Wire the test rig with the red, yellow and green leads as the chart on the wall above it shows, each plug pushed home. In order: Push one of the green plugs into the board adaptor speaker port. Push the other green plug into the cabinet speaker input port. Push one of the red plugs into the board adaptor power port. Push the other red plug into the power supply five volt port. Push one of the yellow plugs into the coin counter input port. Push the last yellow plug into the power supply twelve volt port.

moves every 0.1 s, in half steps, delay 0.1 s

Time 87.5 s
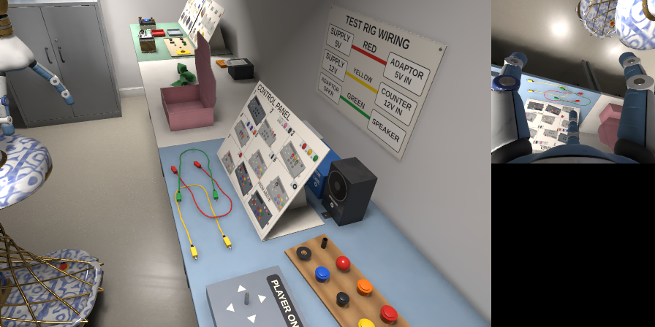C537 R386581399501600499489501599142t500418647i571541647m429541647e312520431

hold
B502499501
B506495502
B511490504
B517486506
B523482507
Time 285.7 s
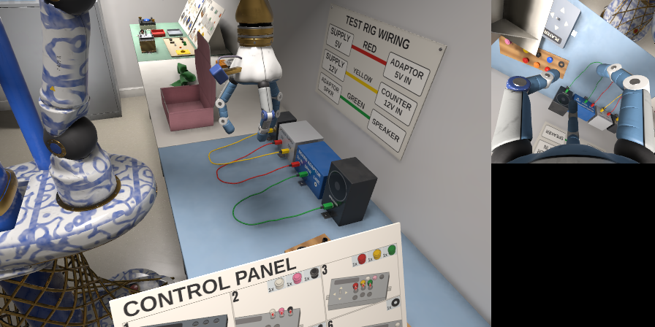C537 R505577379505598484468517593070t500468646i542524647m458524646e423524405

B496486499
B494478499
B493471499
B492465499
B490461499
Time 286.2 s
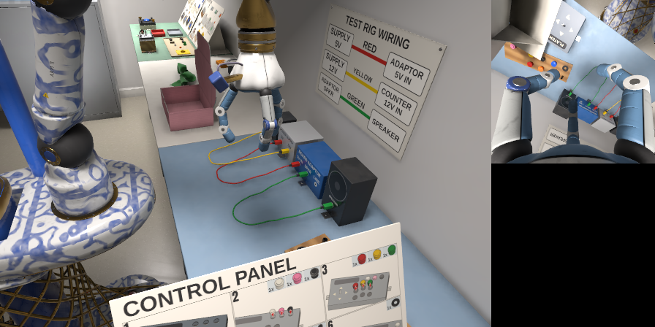C537 R506577370505598483469517593070t500468646i542524647m458524646e423524395

B489457499
B488455499
B488454499
B489455499
B489456499
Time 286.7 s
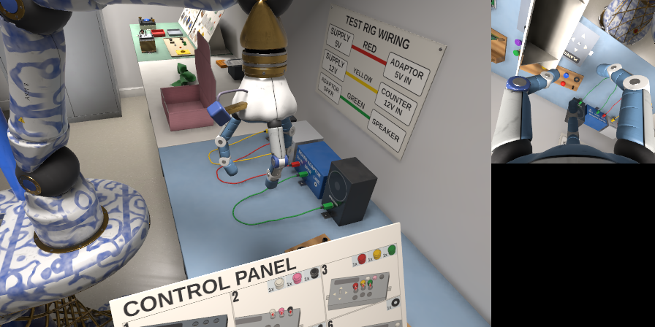C537 R507577345505598484469517594070t500468646i542524647m458524646e425524370

B490459499
B491464499
B492469499
B494476499
B496483499
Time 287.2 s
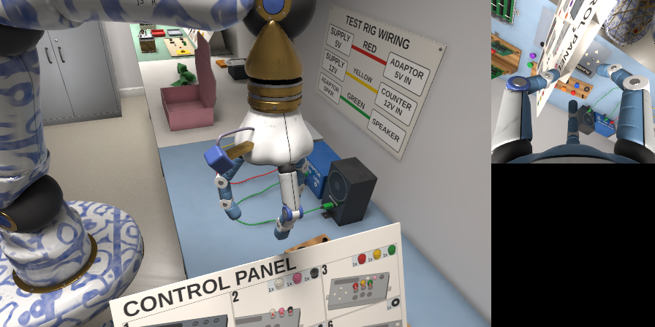C537 R509577322505599484469517594070t500468646i542524647m458524646e427524348

B497490500
hold
hold
hold
hold
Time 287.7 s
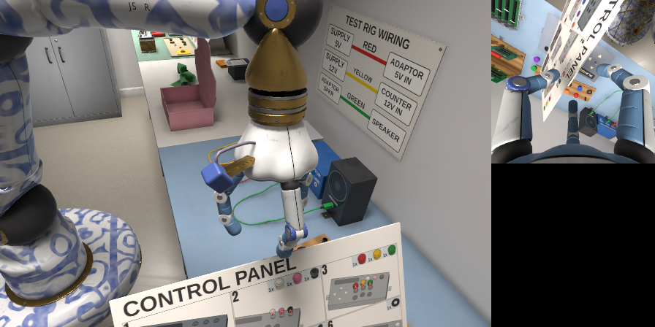C537 R509577317505598484470517594070t500468646i542524647m458524646e427524343

hold
hold
R503514499496500499500
R504532498492500497500
R505542496491498496500
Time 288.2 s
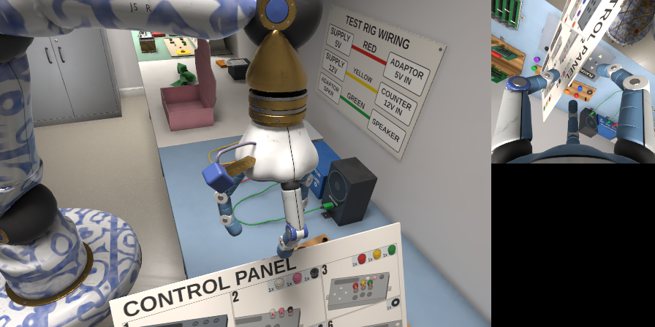C537 R509578317505598482470519593070t500468646i542524647m458524646e427524343

R506548495489498498500
R507550490491500499500
R507548486494500498500
R506538485
R505526486
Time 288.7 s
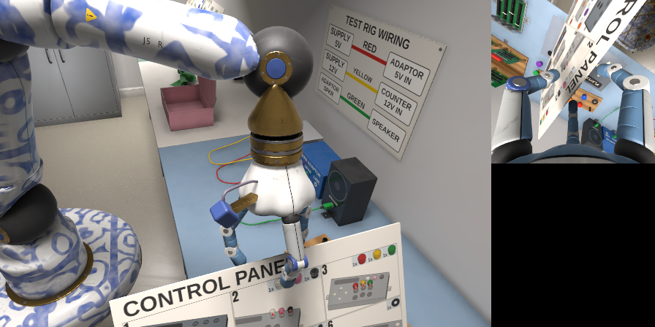C537 R511591314508596475469527591070t500468646i542524647m458524646e427524344

R503512492
R501504498
hold
hold
hold
Rt500519501i482490500m517490501
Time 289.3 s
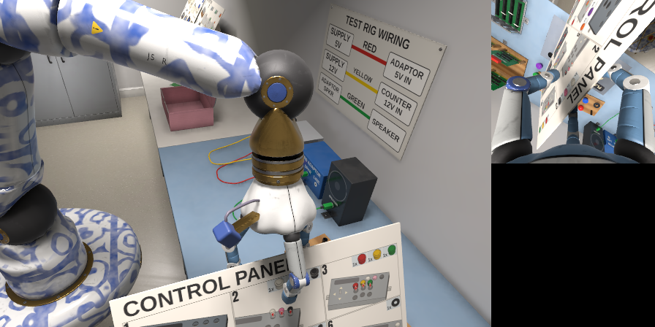C537 R512595312508596474469527591070t500468646i542524647m458524646e428524343

Rt500523498i485491502m514492502
Rt500525495i485491501m515492501
Rt500520493i484491499m516491499
Rt500512495
Ri490494498m510494498
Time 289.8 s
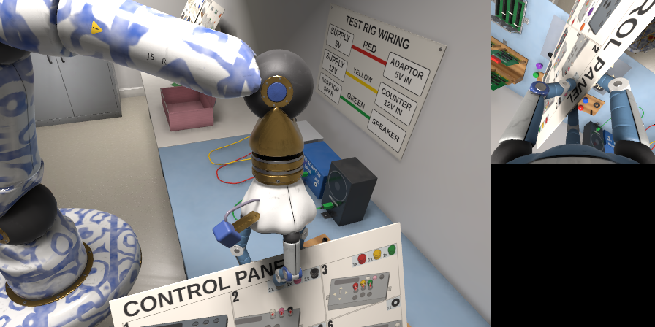C537 R512595312508596474469527591018t500498642i521513648m479513648e428524343

Rt500508496i489491497m511491497
Rt500511494i488488494m513488495
Rt500513493i487485492m514486493
Rt500515492i489484491m513484492
Rt500517490i490482489m511483490
Rt500518489i492481490m508482490
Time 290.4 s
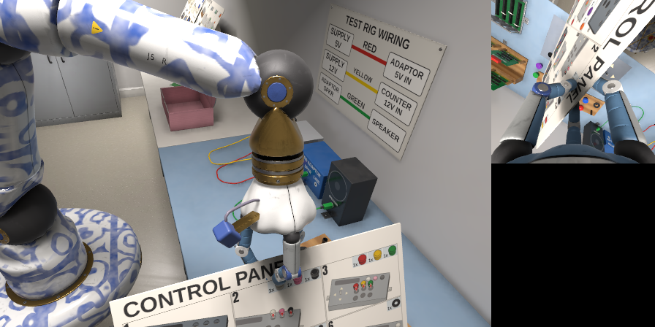C537 R512595312508596474469527591008t500498644i514511647m487511648e428524343

R499498497
R506490485506500502500
R512480467514500505500
R516476455520500506500
R515474452520500506500
R514470454520500506500
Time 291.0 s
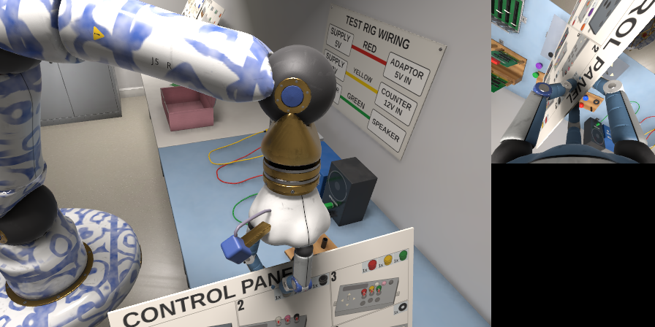C537 R514591306505598483469518593008t500499644i514511647m486511647e433526339

R515468457518500505500
R513464463514500505500
R510458471512500503500
R506452480508500503500
R505448486503500502500
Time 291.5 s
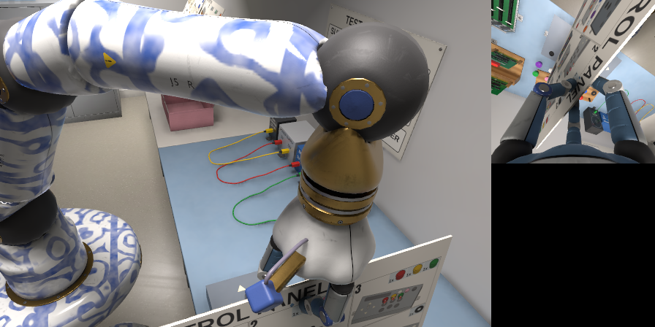C537 R518582296500600499468501595008t500498644i514511647m486511647e445533330

R504450491503500502500
R503458492504500501500
R501476496
hold
R499498502
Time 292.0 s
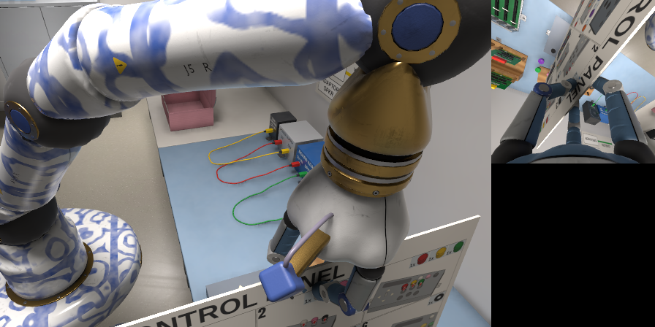C537 R518571293499600502468498595008t500498644i514511647m486511647e452539325

R500498500
hold
hold
R494496523500508500500
R489492548500516500500
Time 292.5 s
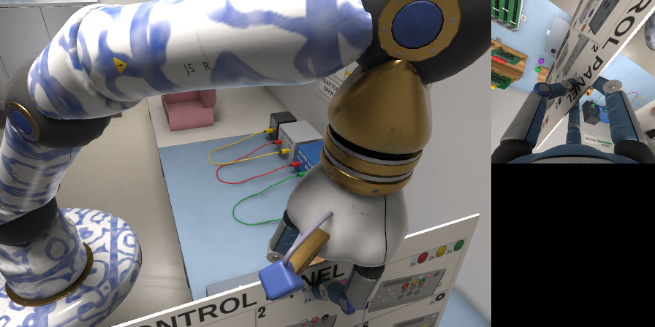C537 R518571294499600502468498595008t500498644i514511647m486511647e452540325

R484488574499522502500
R478488589499528502500
R478488596500532500500
R477486598502534501500
R474488599502534501500
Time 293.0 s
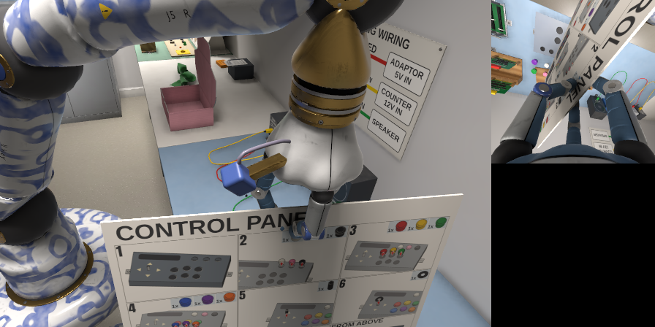C537 R514569314499600501491499600008t500498644i514510647m486511647e441530336

R473488597502532501500
R469488595502534501500
R465492590501534503500
R460494587501534503500
R456494586500536500500
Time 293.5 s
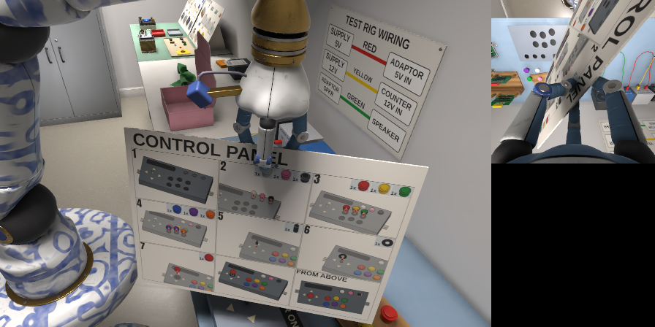C537 R506567340499600502523498597008t500498644i514510647m486511647e429524346

R454496582500536500500
R451498580502536501500
R449498579502536501500
R451498580502536501500
R448500581502536501500
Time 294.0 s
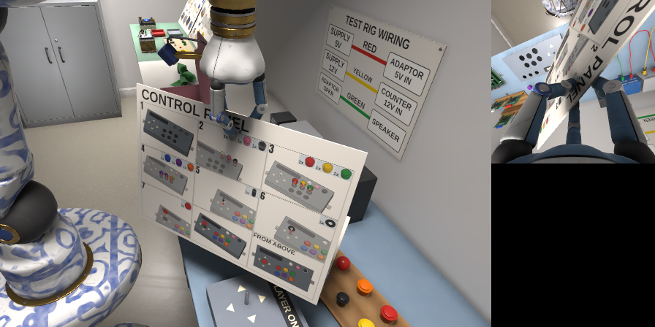C537 R493567363500600502554498584008t500498644i514510647m486511647e415521350

R447504578502534501500
R445510574502534501500
R442518572500532500500
R437526568500530500500
R435532564502530501500
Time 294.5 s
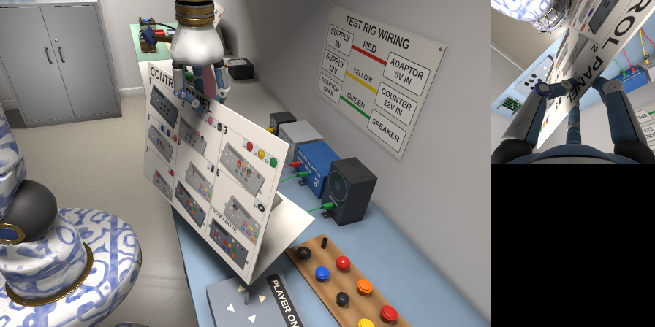C537 R478570385501600502579498562008t500498644i514510647m486511647e404520351

R432536560502530501500
R432540560502528501500
R432546558502526501500
R438550552502524501500
R459562535502518501500
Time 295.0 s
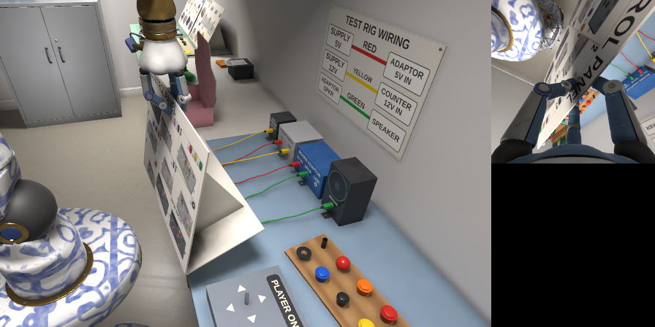C537 R459581402502600502592498539008t500498644i514510647m486511647e396520350

R478572519502510501500
R491564506
R497546501
R500524500
hold
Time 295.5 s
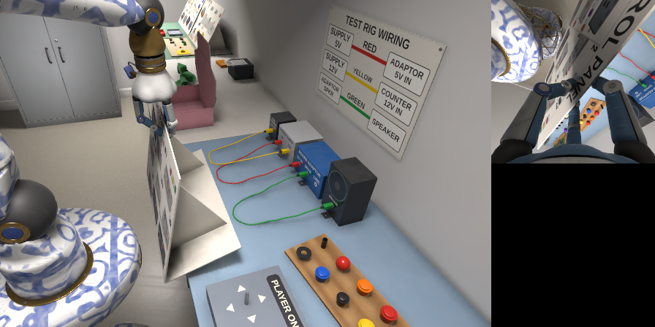C537 R453598407501600502595498530008t500498644i514510647m486511647e395520351

hold
hold
hold
R502498501
R504500501
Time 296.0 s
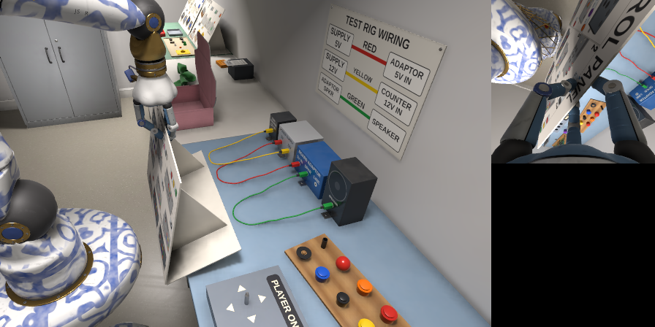C537 R453599407501600503595498530008t500498644i514510647m486511647e396520351

R508502503
R507500504
R507500504
R507500504
R506500502
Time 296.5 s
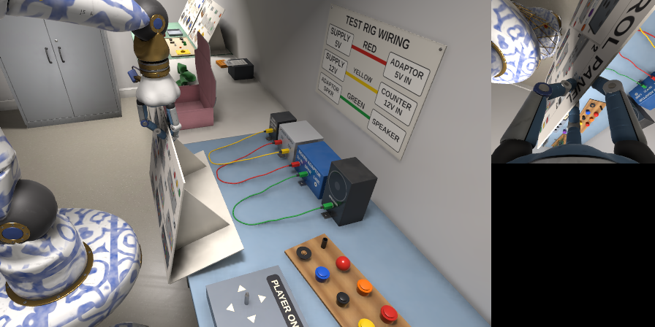C537 R455600408501600502595498530008t500498644i514510647m486511647e398520351

R503502499
R500504500
R500504500
R500504500
R500504500
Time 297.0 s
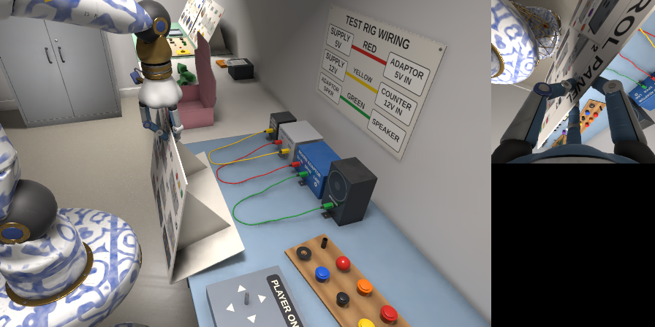C537 R456601409501600502595498530008t500498644i514510647m486511647e399520352

R500502500
R500502500
R498502499
hold
R500498500
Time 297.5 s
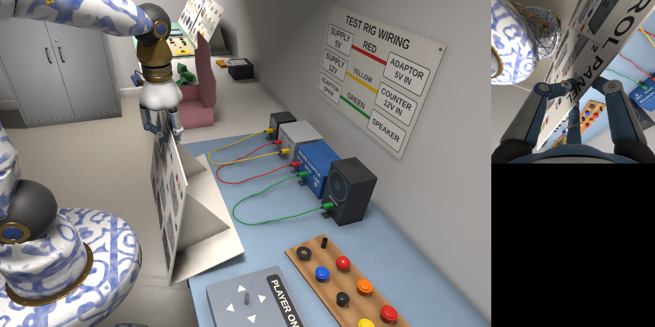C537 R456603409501600502595498530008t500498644i514510647m486511647e399520352

hold
hold
hold
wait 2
R517498504498500506500
R534500511495500514500
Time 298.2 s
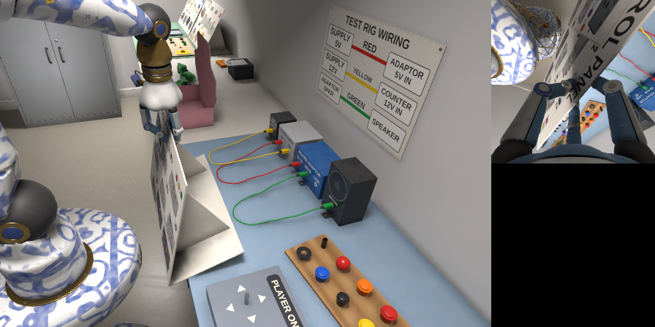C537 R456602409501600502595499530008t500498644i514510647m486511647e399520352

R544502513493500517500
R541504514493500517500
R541506514496500517500
R541508514496500517500
R538508511494500515500
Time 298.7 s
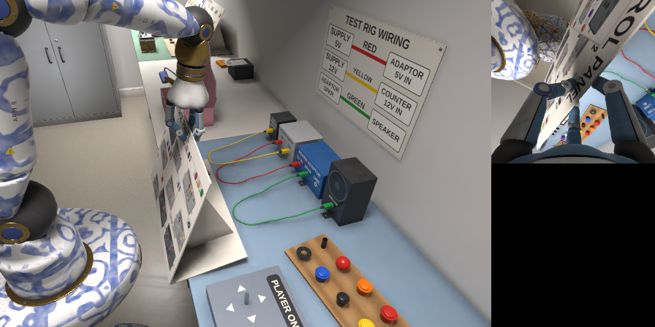C537 R467604412484599497594516530008t500498644i514510647m486511647e419522358

R529508510497500512500
R515506506498500506500
R504502501
hold
hold
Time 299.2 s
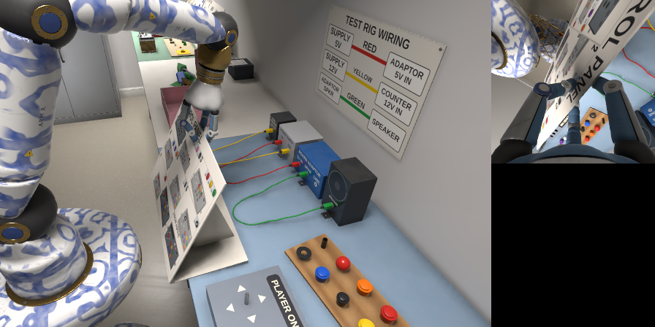C537 R472605414477597494593524529008t500498644i514510647m487511647e431526362

hold
R502500501
R504500501501500503500
R508502503499500504500
R508502503498500503500
R508502503498500503500
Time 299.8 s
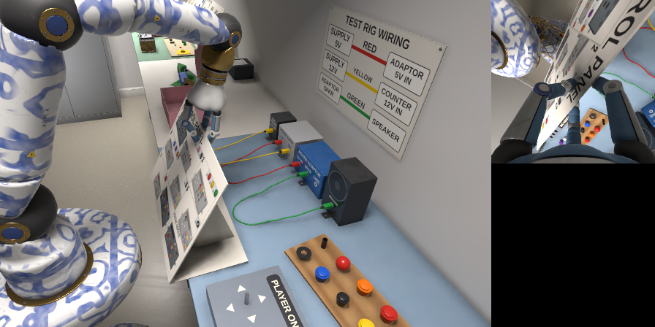C537 R473605414475597493592526529008t500498644i514510647m486511647e433527362

R508502503499500504500
R509502501
R506502502501500503500
R504500501
hold
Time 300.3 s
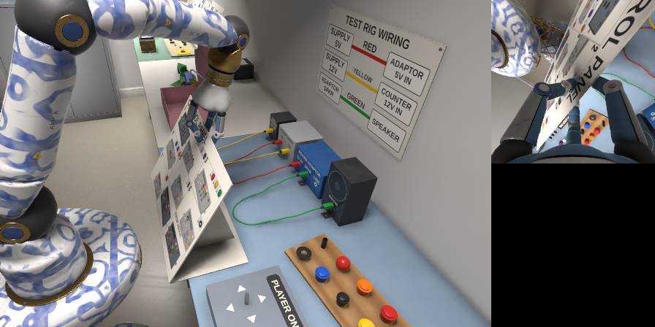C537 R475606415472596493591529529008t500498644i514511647m486511647e437528364

R500500500
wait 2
Rt500481501i515508500m486508500
Rt500486498i519511503m482511503
Rt500486497i522513504m479513504
Rt500484500i522514501m479513501
